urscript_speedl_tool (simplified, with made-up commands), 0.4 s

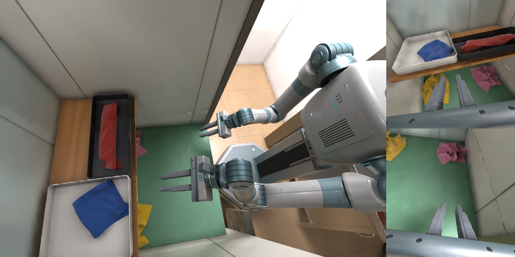R 157 939 391, -66 75 -4, -5 0 100, 26. L -22 660 86, -81 59 -3, -4 0 100, 27. Base. Camera 1850, 11 91 40, 99 -12 0

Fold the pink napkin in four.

right: speedl(in_tool([0.000, 0.000, 0.000, 0.00, 0.00, 0.00]), a=5)
right: rq_move(204)
left: speedl(in_tool([-0.138, 0.064, 0.081, -0.09, -0.06, 0.06]), a=5)
left: rq_move(195)
set_base([0.000, 0.000, 0.000])
